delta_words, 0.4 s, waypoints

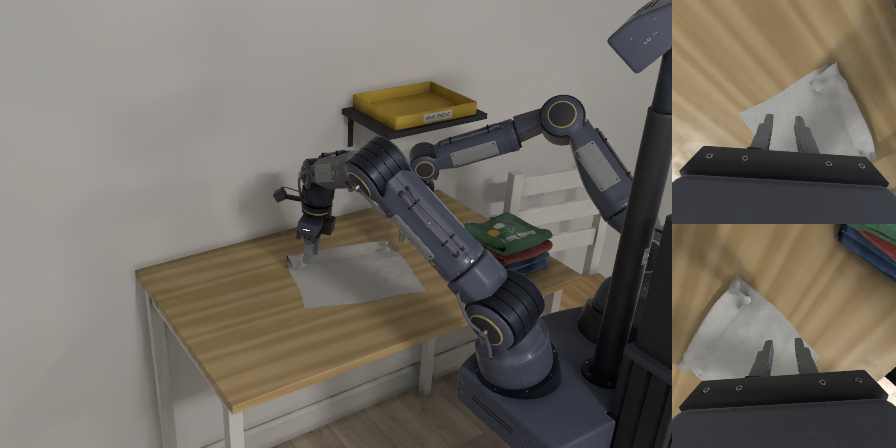R 197 890 1613, -7 99 14, 92 12 -38, 30. L -44 889 1530, -10 99 13, 31 -9 95, 30. Base. Camera 985, 1 47 88, 100 -2 0

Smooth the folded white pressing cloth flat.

R right 18 down 11 near 51 tipnear 6 cw 27 tipleft 1 L right 11 down 7 near 40 tipnear 2 ccw 26 tipright 5
